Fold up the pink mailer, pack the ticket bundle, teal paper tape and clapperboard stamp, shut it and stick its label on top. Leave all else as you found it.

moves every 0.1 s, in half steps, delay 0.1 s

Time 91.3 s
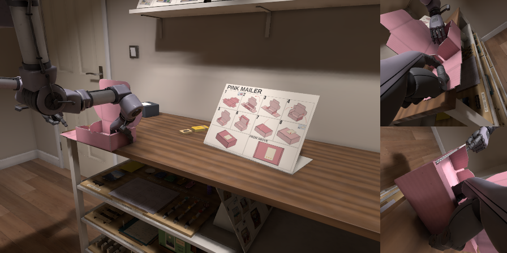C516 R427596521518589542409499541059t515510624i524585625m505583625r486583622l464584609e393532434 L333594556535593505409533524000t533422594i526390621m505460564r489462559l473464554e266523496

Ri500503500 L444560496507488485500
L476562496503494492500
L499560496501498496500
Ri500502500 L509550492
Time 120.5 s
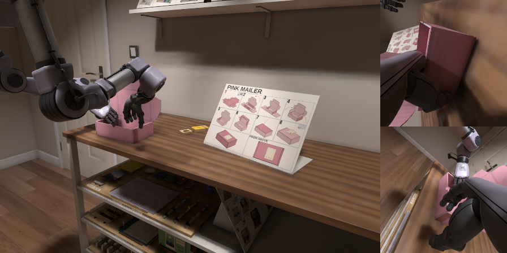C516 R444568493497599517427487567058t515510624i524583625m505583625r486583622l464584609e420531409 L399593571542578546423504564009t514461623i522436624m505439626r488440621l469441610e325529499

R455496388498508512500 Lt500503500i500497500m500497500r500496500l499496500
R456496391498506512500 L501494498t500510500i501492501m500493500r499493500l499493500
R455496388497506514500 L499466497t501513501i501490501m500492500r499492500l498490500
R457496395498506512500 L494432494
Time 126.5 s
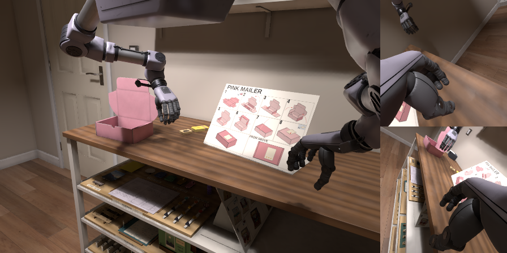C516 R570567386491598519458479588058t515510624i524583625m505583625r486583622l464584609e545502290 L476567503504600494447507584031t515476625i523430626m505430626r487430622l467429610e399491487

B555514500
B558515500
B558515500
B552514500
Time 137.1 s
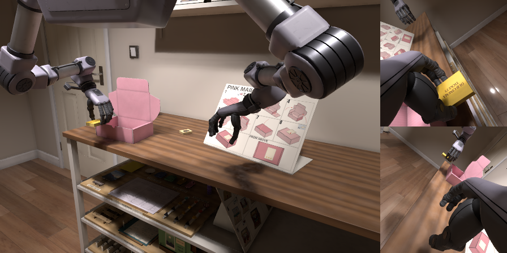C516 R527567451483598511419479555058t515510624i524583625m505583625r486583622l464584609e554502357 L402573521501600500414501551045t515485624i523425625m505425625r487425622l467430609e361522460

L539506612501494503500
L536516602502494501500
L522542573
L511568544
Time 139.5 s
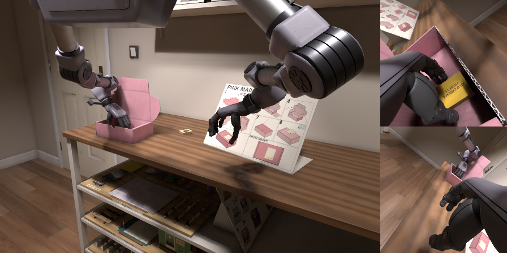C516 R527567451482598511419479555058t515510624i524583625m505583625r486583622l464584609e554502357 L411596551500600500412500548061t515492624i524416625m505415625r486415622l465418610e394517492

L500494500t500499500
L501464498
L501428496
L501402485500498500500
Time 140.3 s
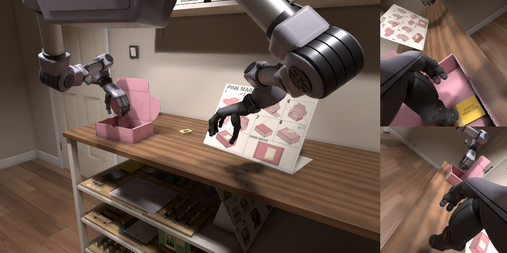C516 R527567451482598511419479554058t515510624i524583625m505583625r486583622l464584609e554502358 L413568545501600502409500542061t515491624i524415625m505415625r486415622l464415610e382522480

L520396446500472494500
L523394444500472494500
L523396444501472492500
L523396444501472492500
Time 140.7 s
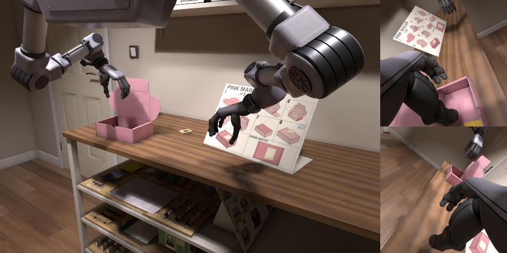C516 R527567451482598511419479554058t515510624i524583625m505583625r486583622l464584609e554502358 L417545533503600504403502523061t515491624i524415625m505415625r486415622l464415610e365520470

L521394444500472494500
L523394444500472494500
L522402446501474492500
L516438465500484494500
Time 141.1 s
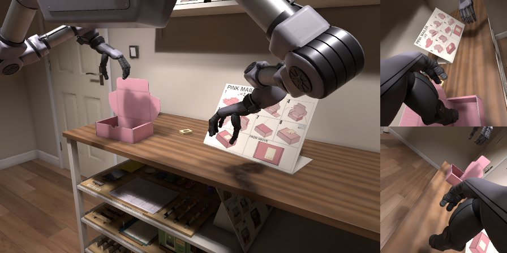C516 R527567451482598511419479554058t515510624i524583625m505583625r486583622l464584609e554502358 L422523521506600506400506503061t515491624i524415625m505415625r486415622l464415610e345507467

L506480487
hold
hold
hold
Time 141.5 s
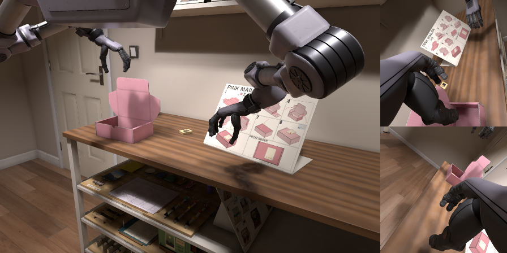C516 R527567451482598511419479555058t515510624i524583625m505583625r486583622l464584609e554502357 L423518518508599507400508498061t515491624i524415625m505415625r486415622l464415610e336497468

hold
B502499496
B509496486
B518491472
B526487457
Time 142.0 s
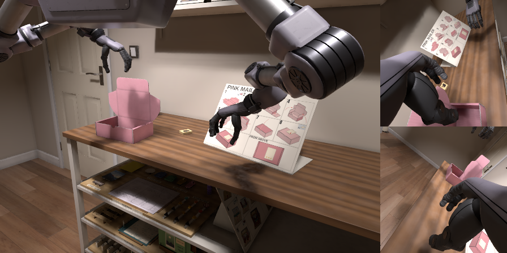C516 R529567451482598512420479556058t515510624i524583625m505583625r486583622l464584609e554502357 L426518520508599506400508500061t515491624i524415625m505415625r486415622l464415610e338497471

B533483445
B538480437
B542478430
B544477427
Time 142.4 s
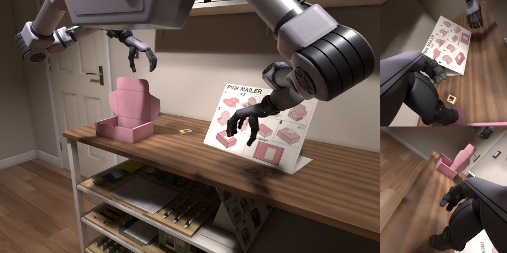C516 R545567449485598514429479568058t515510624i524583625m505583625r486583622l464584609e555502352 L454518533509599505402508515061t515491624i524415625m505415625r486415622l464415610e360497498

B543478429
B541478431
B536481439
L499500497 B530484449
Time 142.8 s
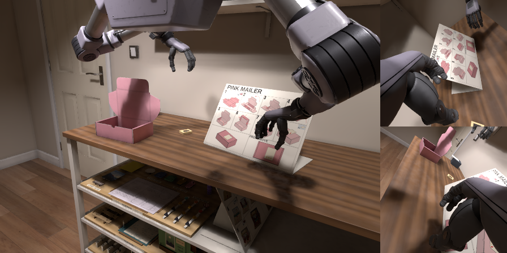C516 R567567442488598517446479581058t515510624i524583625m505583625r486583622l464584609e555502345 L496518544510599503407508536061t515491624i524415625m505415625r486415622l464415610e396497530

B524488460
B516493475
B506497490
hold
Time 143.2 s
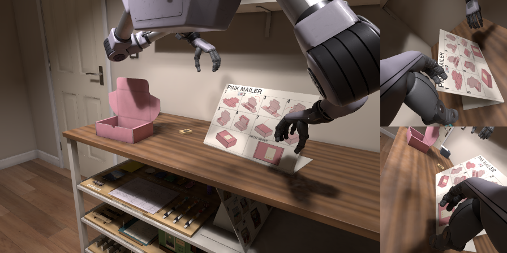C516 R578566436490598519456479587058t515510624i524583625m505583625r486583622l464584609e555502341 L520518545510599502412508547061t515491624i524415625m505415625r486415622l464415610e419498544

hold
hold
hold
hold
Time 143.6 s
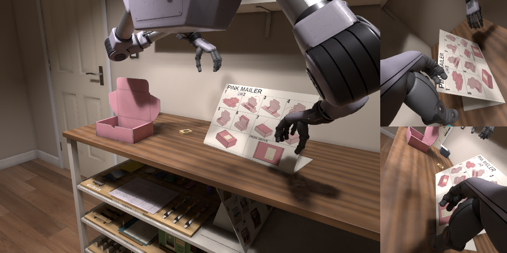C516 R578567435490598519456479587058t515510624i524583625m505583625r486583622l464584609e555502340 L520518545510599502412508547061t515491624i524415625m505415625r486415622l464415610e419497544

L485550506502504501500t500502500i500498500m500499500r500499500l500498500
L473598512504506499500t500505500i500496500m500496500r500496500l500499500
L466618512504508499500m500496500
L465620516504508499500l500499500
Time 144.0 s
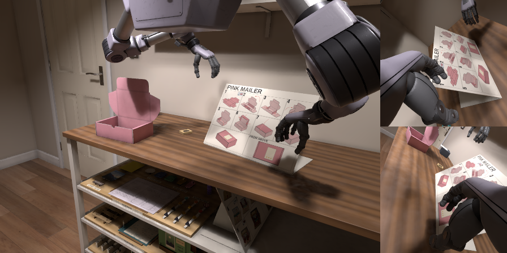C516 R578567435490598519456479587058t515510624i524583625m505583625r486583622l464584609e555502340 L517528546510599503413507550064t515493624i524413625m505414625r486414622l464414610e416499539

L467620516506508500500i500499500
L473618518506508500500
L491616528506510500500l500498500
L511608542506510500500
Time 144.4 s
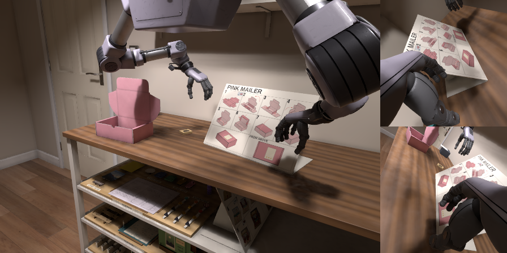C516 R578567435490598518456479587058t515510624i524583625m505583625r486583622l464584609e555502341 L510557551511599506417506556070t515496624i524411625m505411625r485411622l463412609e419513522

L543590554506510500500
L569568565508510501500
L591542570508510501500
L599526571506508500500
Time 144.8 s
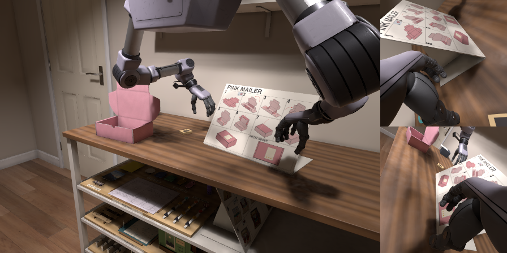C516 R578567435490598518456479587058t515510624i524583625m505583625r486583622l464584609e555502341 L518574561512599509421504561070t515496624i524411625m505411625r485411622l463413610e438524519

L601518571506506500500
L603518572506508500500
L604518573508508501500
L594516567508506501500
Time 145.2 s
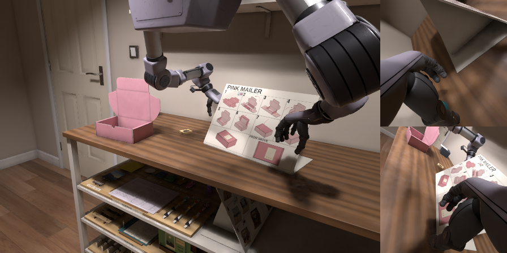C516 R578567435491598518456479587058t515510624i524583625m505583625r486583622l464584609e555502340 L540580576513599511425502567070t515496624i524411625m505411625r485411622l463413610e470525526

L556508542
L520500517
hold
hold
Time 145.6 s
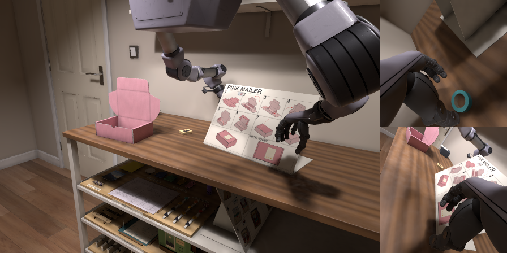C516 R578567435490598519456479587058t515510624i524583625m505583625r486583622l464584609e555502340 L553582585513598513428500569070t515496624i524411625m505411625r485411622l463413610e488517533

L501498503
hold
hold
L499498502
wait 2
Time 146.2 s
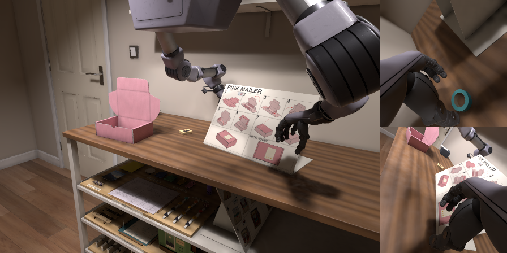C516 R578567435490598519456479587058t515510624i524583625m505583625r486583622l464584609e555502340 L553582585513598514427500569070t515496624i524411625m505411625r485411622l463413610e487518533

hold
L504526499
L511552499
L511554497
L506544500
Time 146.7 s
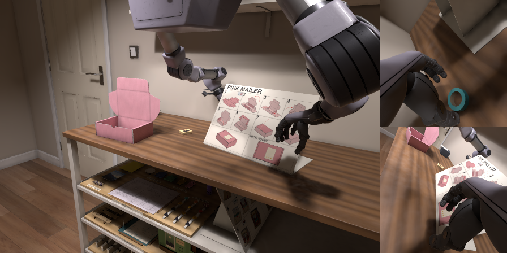C516 R578567435490598519456479587058t515510624i524583625m505583625r486583622l464584609e555502340 L553588585513598514427500569070t515496624i524411625m505411625r485411622l463413610e491516534

L500538500
L500532500
L500520500
hold
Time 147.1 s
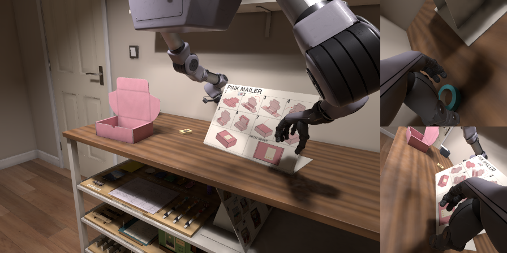C516 R578567435490598519456479587058t515510624i524583625m505583625r486583622l464584609e555502340 L554596585513598514427500569070t515496624i524411625m505411625r485411622l463413610e496511537

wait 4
L501502498
hold
hold
Lt500498500i500502500m500502500r500501500l500501500
L498502499t500495500i499505500m500505500r500504500l501504500
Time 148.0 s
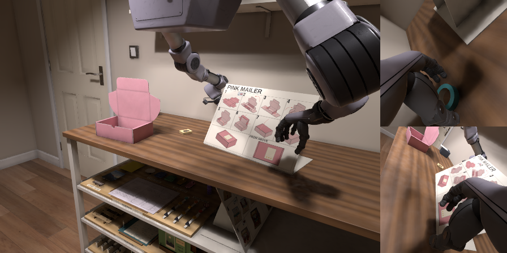C516 R578567435490598519456479587058t515510624i524583625m505583625r486583622l464584609e555502340 L554597585513598514427500569070t515496624i524411625m505411625r485411622l463413610e497510538

Lt500495500l501503500
L498502499t500495500i499506500m500505500r500504500l500500499
Lt500495500m500505500r500505500l499497498
Lt500495500i499505500m500505500l499496498
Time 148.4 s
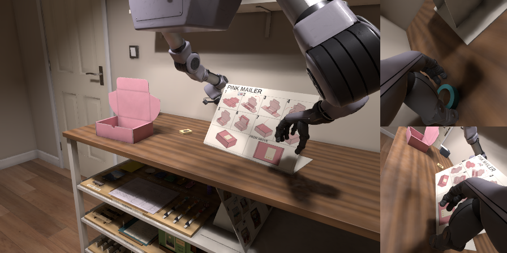C516 R578567435490598519456479587058t515510624i524583625m505583625r486583622l464584609e555502340 L554597585513598514427500569061t515491624i524414625m505416625r486415622l465420611e497510538

Lt500496500i499506500m500505500r500505500l498492498
Lt500496500m500505500r500505500
Lt500496500i499505500m500505500r500505500
Lt500496500i500505500m500505500r500506500
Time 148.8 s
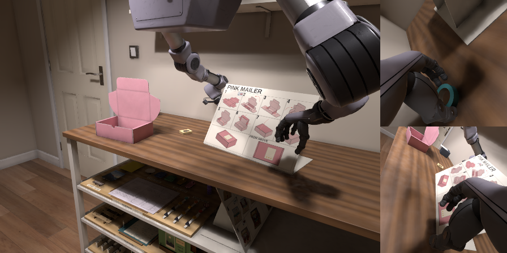C516 R578567435490598519456479587058t515510624i524583625m505583625r486583622l464584609e555502340 L554597585513598514427500569051t515486624i524418625m505422625r486421622l464415610e497510538

Lt500496500m500505500r500506500
Lt500496500i500505500m500505500r501506499
Lt500501500i500505500m500499500r501506499
Lm500499500r500506500
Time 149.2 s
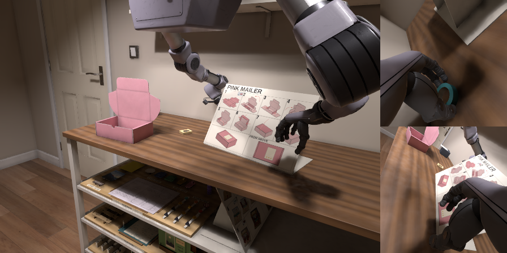C516 R578567435490598519456479587058t515510624i524583625m505583625r486583622l464584609e555502340 L554597585513598514427500569044t515483624i523420625m505427626r487428622l464413610e497510538

Li500505500
Lr500504500
Li500505500r500505500
Li500505500r500505500
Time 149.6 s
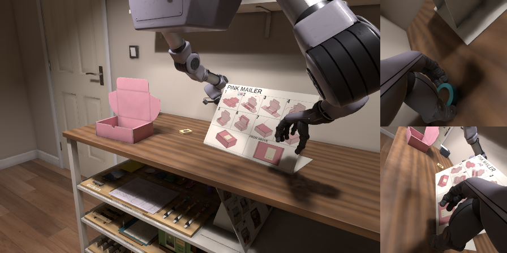C516 R578567435490598519456479587058t515510624i524583625m505583625r486583622l464584609e555502340 L555597585513598514427500569045t515484624i523423625m505426626r488434622l464413610e497510538

Li500505500r500505500
Li499505500r501506500
Li499506500r501506500
Lr501506500
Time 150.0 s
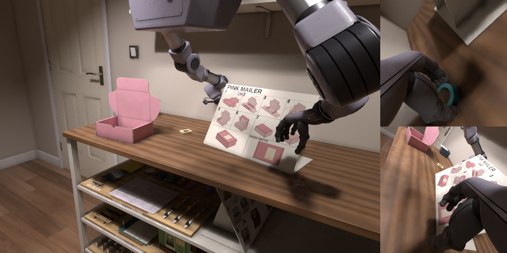C516 R578567435490598519456479587058t515510624i524583625m505583625r486583622l464584609e555502340 L555597585513598514427500569044t515485624i523426626m505426626r488440622l464413610e497510538

Li499506500r501507499
Li499507500r501507499
Li499507500
Lt500497500i500503499m500501500r500500499
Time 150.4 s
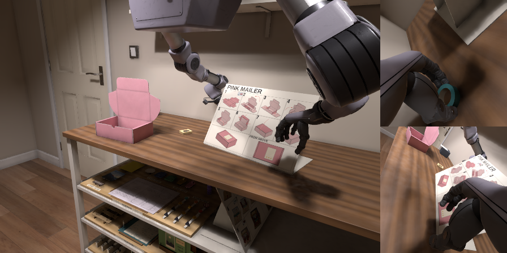C516 R578567435490598519456479587058t515510624i524583625m505583625r486583622l464584609e555502340 L555597585513598514427500569043t515487625i522431626m505426626r489445623l464413610e497510538

Lt500490499i500504498m500502499r499490499
Lt500485498i500506498m500504499
L498504499500502500500t500484498i499508498r499494499
Lt501486498i499510498r500498500
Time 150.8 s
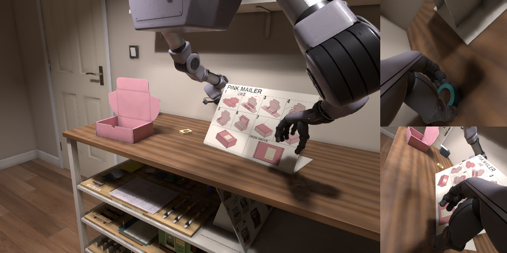C516 R578567435490598519456479587058t515510624i524583625m505583625r486583622l464584609e555502340 L554597585513598514427500569040t515484624i522432626m505428625r488438622l464413610e497510538

Lt502486498m500503499r500501500
hold
Lt503486498
L498498499
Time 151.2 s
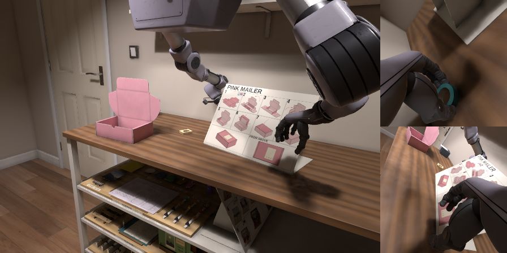C516 R578567435490598519456479587058t515510624i524583625m505583625r486583622l464584609e555502340 L555597585514598513428501569038t514484624i522432626m505429625r488437622l464413610e497509538

L493476496
L489450494t502488499m500502500
L475442485t502490499
L449450468t502488499
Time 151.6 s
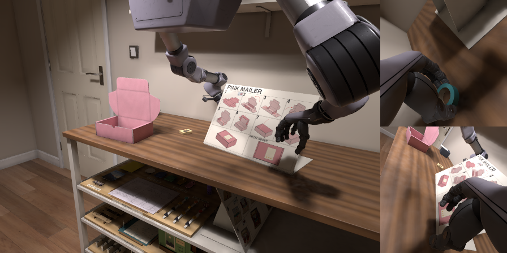C516 R578567435490598518456479587058t515510624i524583625m505583625r486583622l464584609e555502340 L553592584513598514428500569038t515483624i522432626m505429625r488437622l464413610e492515534

L423462447t502486498i499511497m500503499
L406468435
L405470437
L403470436
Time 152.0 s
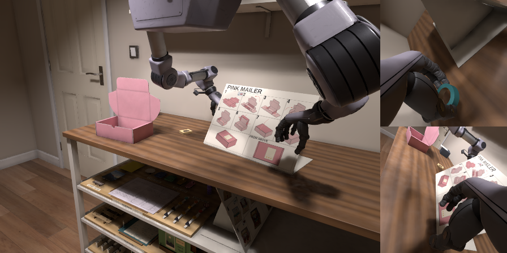C516 R578567435490598518456479587058t515510624i524583625m505583625r486583622l464584609e555502340 L539583575513598514428500569038t515484625i522432626m505429625r488437622l464413610e470526524

L402472434
L405474431
L408476427
L412478422
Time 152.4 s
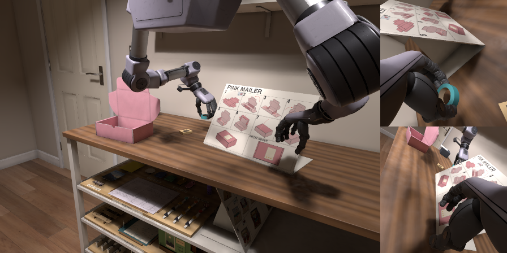C516 R578567435490598519456479587058t515510624i524583625m505583625r486583622l464584609e555502340 L516576559513598515428500569038t515484625i522432626m505429625r488437622l464413610e433524515

L418482416
L423488407
L431494403
L437496399t502487498i499510498m500502500
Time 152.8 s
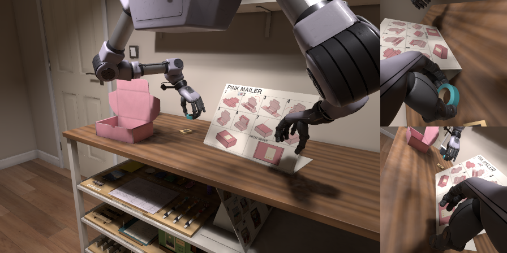C516 R578567435490598519456479587058t515510624i524583625m505583625r486583622l464584609e555502340 L501573543513598514428500569038t515484625i522432626m505429625r488437622l464413610e413514511

L439498398t501489499i499509498m500501500
L443500399t501487498m500502499
L451500408t501490499m500502499
L475500449
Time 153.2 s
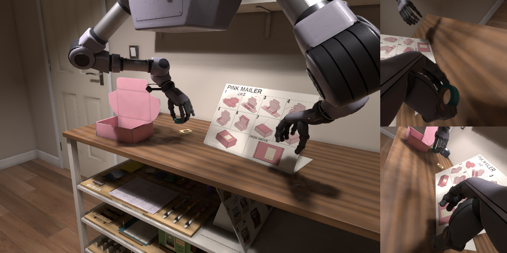C516 R578567435490598519456479587058t515510624i524583625m505583625r486583622l464584609e555502340 L486572518513598514428500569038t515484625i522432626m505429625r488437622l464413610e395500493

L492500485
hold
hold
B499501502
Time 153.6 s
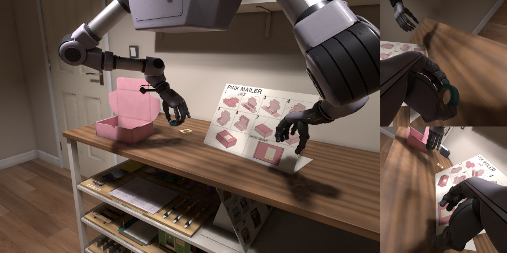C516 R578567435490598519456479587058t515510624i524583625m505583625r486583622l464584609e555502341 L484572515514598514428500569038t515484625i522432626m505429625r488437622l464413610e394499491

B495502508
B490505519
B484509531
B477513542
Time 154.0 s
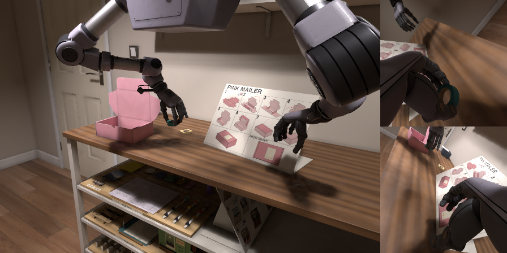C516 R576567437490598518454479586058t515510624i524583625m505583625r486583622l464584609e555502342 L480572514513598514426500567038t515484625i522432626m505429625r488437622l464413610e391499488

B472515551
B467517561
B463518568
B460519574
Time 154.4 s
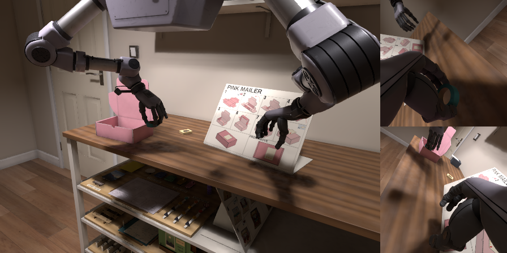C516 R561567447487598516440479577058t515510624i524583625m505583625r486583622l464584609e557502351 L453572506511598516415500553038t515484625i522432626m505429625r488437622l464413610e366499462

B459520576
B458520577
B457521578
B459520575
